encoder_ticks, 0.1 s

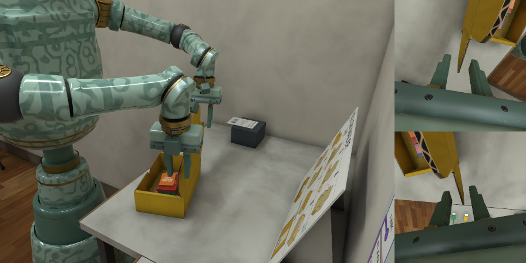R joints 73 22 -80 74 106 -101 -19, 528 -110 957, -1 8 -100, 98 20 1, 30. L joints 71 39 -80 96 103 -98 6, 476 175 957, 2 -9 -100, -98 -19 0, 32. Torso joints 409. Base. Camera 786 -617 1335, -35 83 -43, 92 39 1
2884,2300,1142,2895,3251,900,1827,30,2855,2494,1134,3138,3225,937,2116,32,409,0,0,2048

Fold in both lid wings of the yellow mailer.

2883,2300,1142,2896,3248,903,1827,30,2852,2495,1134,3140,3219,941,2115,32,409,0,0,2048
